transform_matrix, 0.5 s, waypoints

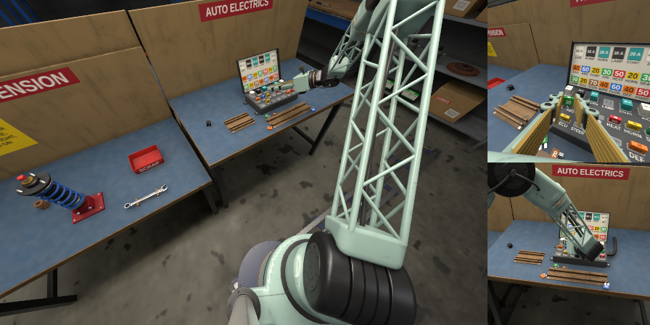R 1007 -70 1003, 52 72 -47, 75 -65 -17, 28. Base. Camera 51 203 1585, 57 -5 -82, -9 -100 0
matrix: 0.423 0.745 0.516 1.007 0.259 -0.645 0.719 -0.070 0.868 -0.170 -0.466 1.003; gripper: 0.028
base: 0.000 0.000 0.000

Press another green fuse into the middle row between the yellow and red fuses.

matrix: 0.174 0.517 0.838 1.064 0.085 -0.856 0.510 -0.110 0.981 -0.018 -0.193 0.977; gripper: 0.018
